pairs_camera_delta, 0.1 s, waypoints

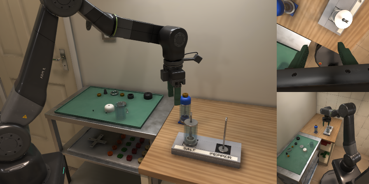R 133 21 875, 7 90 42, 19 40 -90, 64. Base. Camera 603, -7 -90 -43

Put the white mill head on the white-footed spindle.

position x=-73 y=-57 z=+39 rotation rx=-0.2 ry=-5.3 rz=-2.2 | base forward=+0 left=+0 turn_left=+0.0
